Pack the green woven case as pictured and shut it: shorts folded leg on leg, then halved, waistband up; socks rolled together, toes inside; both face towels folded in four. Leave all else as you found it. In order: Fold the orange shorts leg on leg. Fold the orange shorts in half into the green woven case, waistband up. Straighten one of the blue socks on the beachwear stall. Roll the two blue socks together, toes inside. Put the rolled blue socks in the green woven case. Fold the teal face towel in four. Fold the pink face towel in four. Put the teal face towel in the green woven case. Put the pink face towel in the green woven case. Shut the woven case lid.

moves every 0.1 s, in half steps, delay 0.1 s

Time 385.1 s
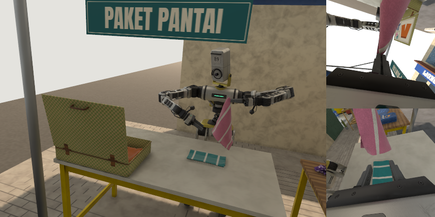C516 R577639621584550479475500403049e508608701 L615586615402509518482501402003e726574649

L498500490500486500500
L496500492500484500500
L496500490498484500500
L498500490498482500500
L498500490500482500500
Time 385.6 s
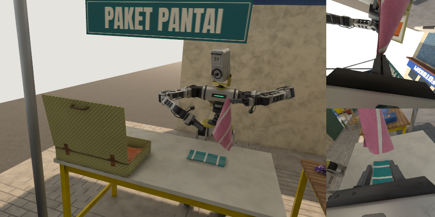C516 R577639621584550479475500403049e508608701 L614586612400509504496500400003e728575651

L496500490500482500500
L496500490500482500500
L496500490500482500500
L498500490500482500500
L498500490500482500500
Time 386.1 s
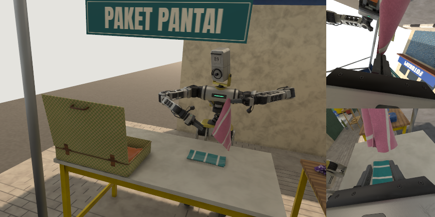C516 R577639621584550479475500403049e508608701 L614586609401509487513500401003e730575652

L498500490500484500500
L498500490500484500500
L498500490500482500500
L498498490500482500500
L498500490500484500500
